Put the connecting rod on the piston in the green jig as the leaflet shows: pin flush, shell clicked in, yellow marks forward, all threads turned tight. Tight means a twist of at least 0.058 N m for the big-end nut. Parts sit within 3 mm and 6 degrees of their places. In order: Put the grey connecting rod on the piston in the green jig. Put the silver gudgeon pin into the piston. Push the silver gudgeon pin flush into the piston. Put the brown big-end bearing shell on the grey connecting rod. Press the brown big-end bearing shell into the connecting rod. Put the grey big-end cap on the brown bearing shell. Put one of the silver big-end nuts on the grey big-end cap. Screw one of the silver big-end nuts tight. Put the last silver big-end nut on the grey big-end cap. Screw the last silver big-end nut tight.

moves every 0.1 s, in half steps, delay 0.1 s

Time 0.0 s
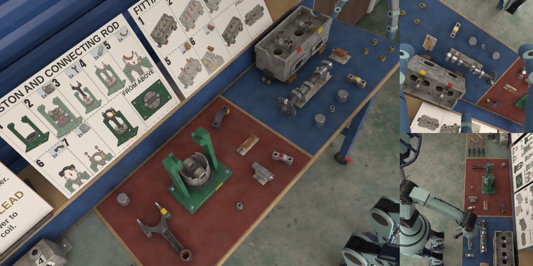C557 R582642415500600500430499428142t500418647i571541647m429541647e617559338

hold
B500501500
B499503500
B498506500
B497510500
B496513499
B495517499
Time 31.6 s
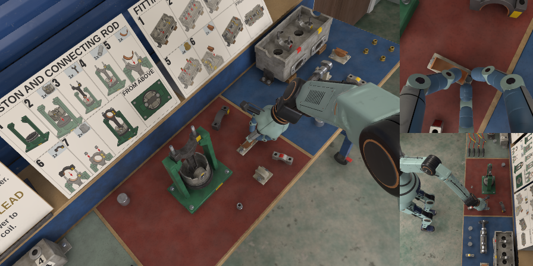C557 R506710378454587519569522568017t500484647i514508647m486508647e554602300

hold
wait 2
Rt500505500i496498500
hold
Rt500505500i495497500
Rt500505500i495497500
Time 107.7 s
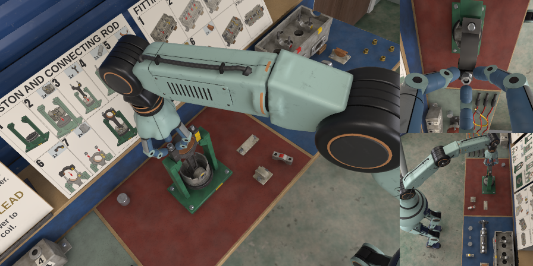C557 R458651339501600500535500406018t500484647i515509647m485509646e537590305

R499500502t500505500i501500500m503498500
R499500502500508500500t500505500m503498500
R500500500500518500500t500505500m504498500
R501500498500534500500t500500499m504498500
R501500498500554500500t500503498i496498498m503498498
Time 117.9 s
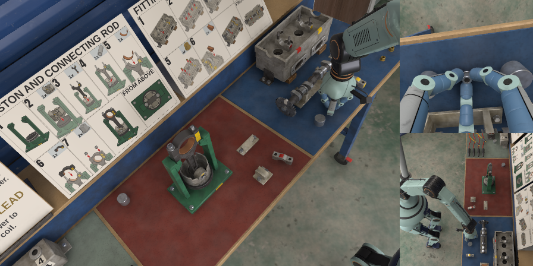C557 R568714400500600501401500488010t500487648i512507647m489507648e580588340

R501486498t500512493i484492490m515491490
R495466496498496499500t500516490i480489486m520488485
R475442486498486499500m519489486
R454422475499476502500t500515492m519489487
R435416463497466500500
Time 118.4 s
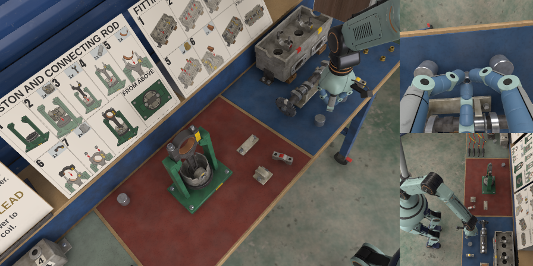C557 R563702397500600500402500478007t500489646i511506646m490506646e579581333

R419420454497458500500
R409422451496452502500
R408426453496452502500
R404428455496452502500
R402430454498454503500
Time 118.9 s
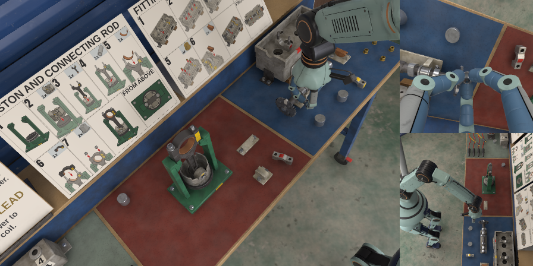C557 R536679383499600498423498436007t500489646i511506646m491506646e574573320

R399432454498452503500
R398434453498452503500
R398436453499452502500
R398436453499452502500
R401436453500454503500
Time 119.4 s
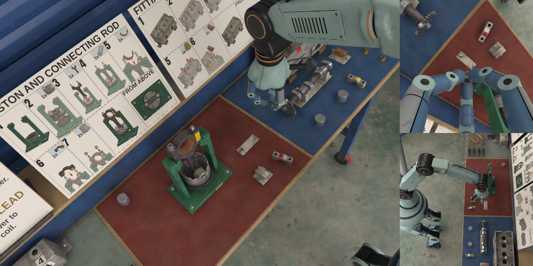C557 R511662372500600497455497411007t500489646i511506646m491506646e567572312

R401436453500454503500
R401440453502452504500
R397444450503450502500
R396462449503452500500
R397480447503454500500
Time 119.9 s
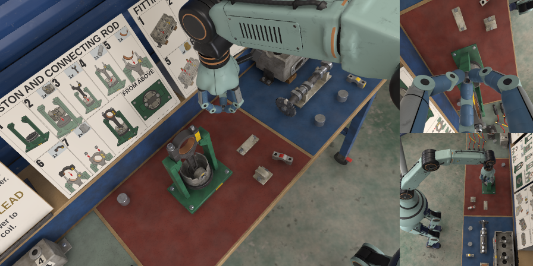C557 R483647358499600499499499400007t500489646i511506646m491506646e555578310

R417496457501462498500
R444504471501474498500
R471506486500488500500i481490488m517488488
hold
hold
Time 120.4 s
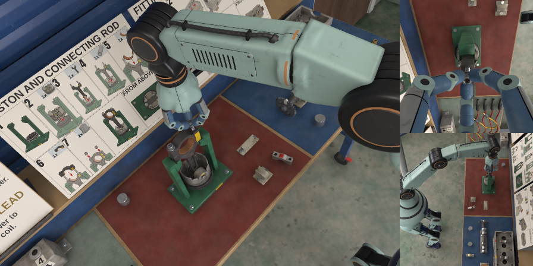C557 R469647351501600500520500402007t500489646i511506646m490506646e545585309

hold
hold
R500504500
R503508500
R503510500
R501512498
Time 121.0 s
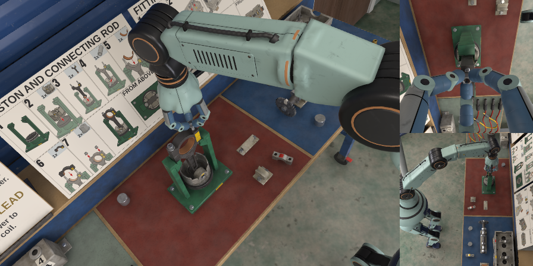C557 R470648351501600500520500402007t500489646i511506646m490506646e546584309

R500514500499500502500
R500512500
R500506500
R500504500
hold
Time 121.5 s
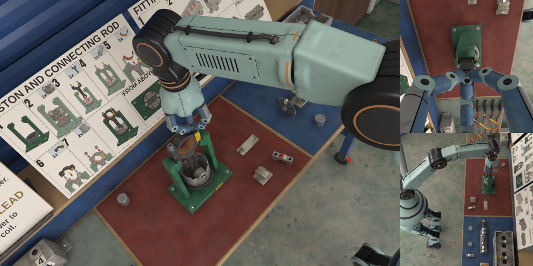C557 R470651351500600500520500402007t500489646i511506646m490506646e546584309

hold
R500504500500522500500
R500504500500550500500
R502504501500578500500
R502504501500598500500
R503504500500610500500
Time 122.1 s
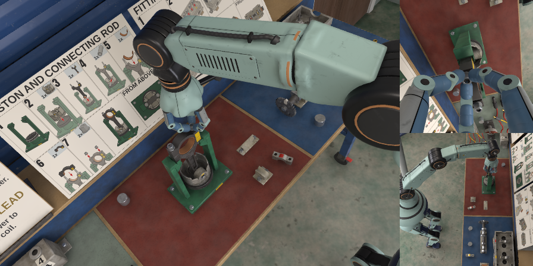C557 R470651351499600500477500403007t500489646i511506646m490506646e546584309

R503504500500612500500
R503504500500610500500
R503504500500610500500
R503504500500612500500
R503504500499610502500
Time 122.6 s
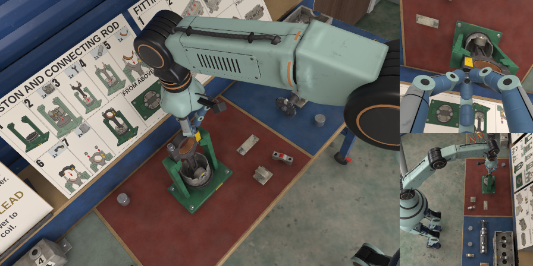C557 R470651351500600501404500471007t500489646i511506646m490506646e546583309

R501504498499610502500
R501504498498612499500
R501504498498610499500
R501504498500610500500
R502504497500610500500
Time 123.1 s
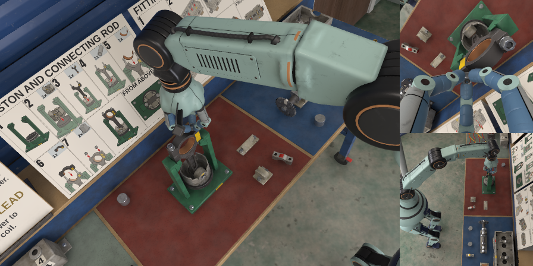C557 R470651351500600500426500567007t500489646i511506646m490506646e546583309

R501504498500610500500
R501504498500612500500
R500504497500610500500
R500504497500610500500
R500504497502610501500
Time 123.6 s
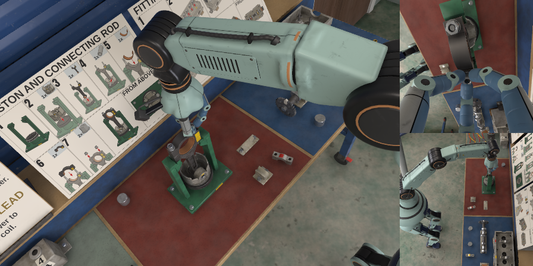C557 R470651351500600500521500598007t500490646i511506646m490506646e546583309

R500504497502608501500
R500504500499610502500
R500504500499612502500
R498504499500612500500
R498502499500612500500
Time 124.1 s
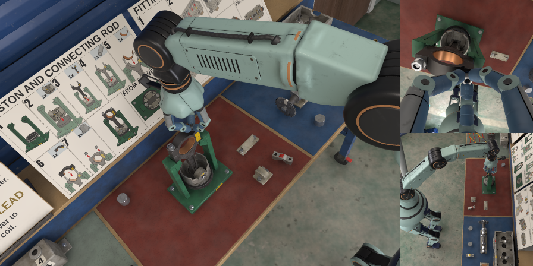C557 R470651351499600500595501532007t500490646i511506646m491506646e546583309

R500504500500604500500
R500504500500564500500i480491487
hold
hold
hold
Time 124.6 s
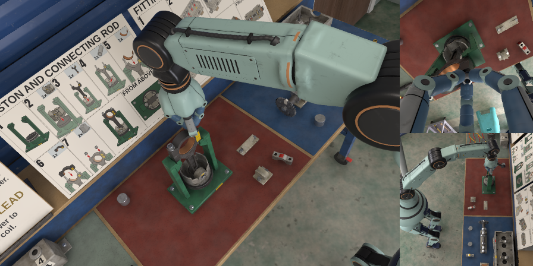C557 R470651351499600500596501473007t500489646i511506646m490506646e546584309

R500498500t500508496i490495495m509494495
R502492501t500501500i500499500m501500500
R502490501t500498500i502501500m498501500
R502490501500498500500t500496499i503502499m497502499
R502492501500482500500t500493499i505503499m495503499
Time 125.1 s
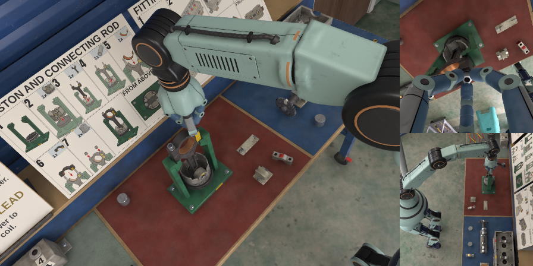C557 R470649351500600500597500474012t500487646i513507646m488508646e546583309

R500496500500460500500t500493500i505503500m494503500
R498500499500430500500i503502501m496502501
R498500499500406500500
R500500500500396497500
R500500500500394497500
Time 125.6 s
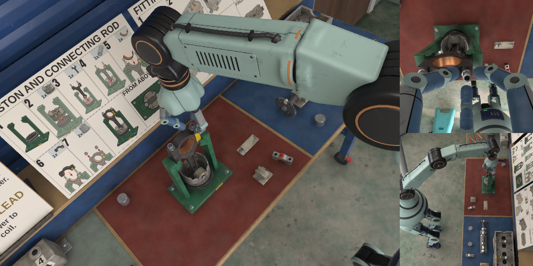C557 R470649351500600500591500541024t500480646i517510646m483510647e546584309

R500502500500392500500
R501502498500394500500
R503500500500394500500
R500500500500394500500
R500500500498394499500
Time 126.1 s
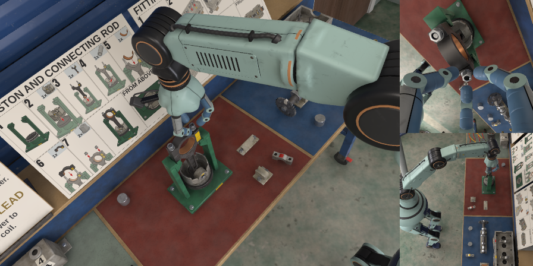C557 R470649351500600500513500599024t500480646i517510646m483510647e546583309

R500500500498394499500
R500502500500394500500
R500502500500394500500
R500500500501394498500
R502500501501396498500
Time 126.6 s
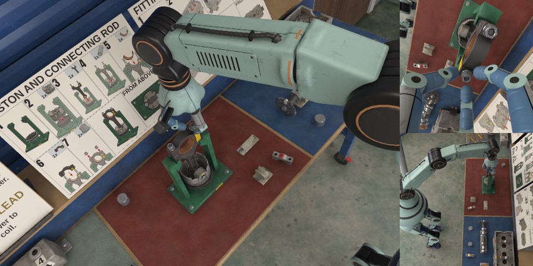C557 R470649351500600500423500564024t500480646i517510646m483510647e546583309

R500500500500396500500
R500500500498394499500
R500500500500394500500
R499502502500394500500
R502500501501392498500
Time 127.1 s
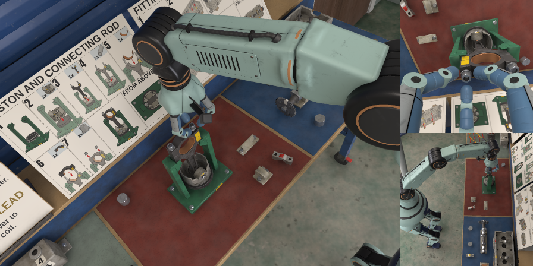C557 R470649351499600500405499470024t500480646i517510646m483510647e546583309

R500502500501402498500
R500504500500440500500
R500506500
R500504500500498500500
hold
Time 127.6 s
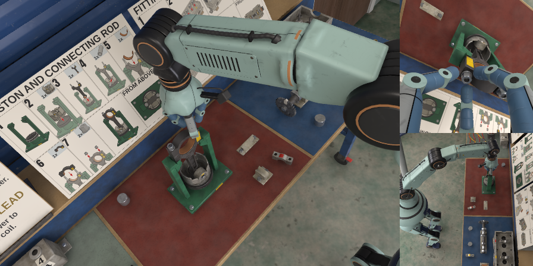C557 R470650351500600500429500430024t500480646i517510646m483510647e546583309

hold
R500500500500498500500t500505500i496498500m504497500
hold
R500500500500502500500t500505500i496498500m504497500
R500500500500506500500t500505500i496498500m505497500
R500500500500512500500t500505500i496498500
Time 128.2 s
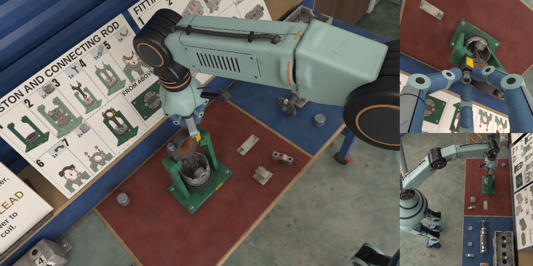C557 R470650351500600500428500430014t500485646i514508646m487508647e546583309

R500500500500520500500t500505500i496498500m505497500
R500500500500536500500t500499500i496498500m500500499
R500502500500554500500t500506497i493496496m508495495
R500502500500580500500t500512494i486492491m516490490
R500502500500602500500t500517491i480489486m521487486
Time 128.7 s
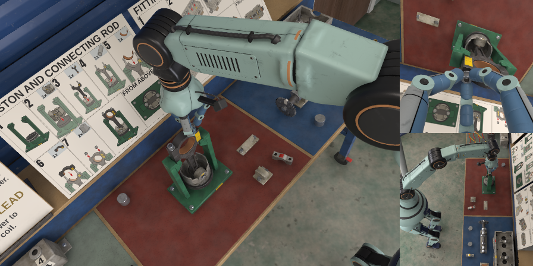C557 R470650351500600500408500460009t500488647i511506647m489507647e546584309

R500500500500612500500
R501500498500612500500
R500500500500612503500
R500500500500614503500
R500500500500614500500
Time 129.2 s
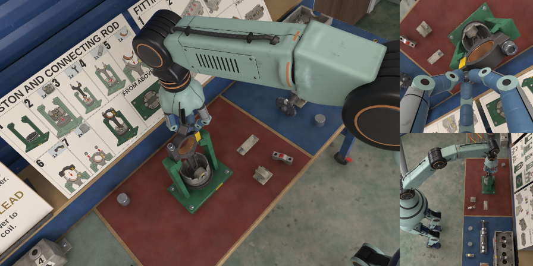C557 R470650351500600500427499568007t500489646i510506646m490506646e546583309

R500500500500614500500
R500500500500614500500
R500500500499612502500
R500500500500614503500
R500500500502612501500
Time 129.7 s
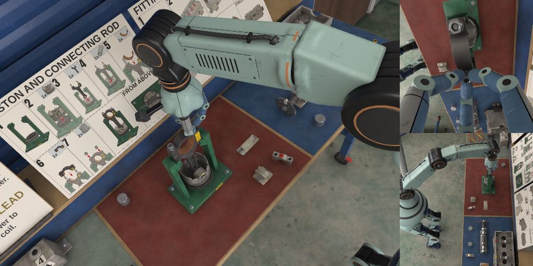C557 R470650351500600500515500599007t500489646i510506646m490506646e546583309

R500500500500614500500
R500500500500614500500
R500500500500614500500
R500500500500612500500
R500500500502612501500m518487487
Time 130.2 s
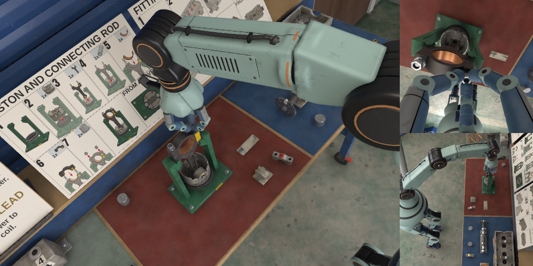C557 R470650351500600500594500534007t500489646i510506646m490506646e546584309

R500500500502606501500
R500500500500566500500
R500500500500522500500
Rt500513493i484491490m516489490
Rt500511494i487493492m513491492
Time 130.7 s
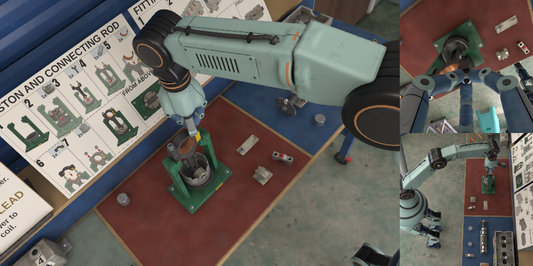C557 R470651351500600500596500473007t500489646i510506646m490506646e546584309

Rt500508496i490495494m510493494
R500498500t500503498i496498498m504498498
R500496500t500499500i501500500m499500500
R500494500t500497500i502501500m497501500
R500492500500498500500t500495500i504502500m496502500
R500494500500482500500t500493500i506504500m494504500
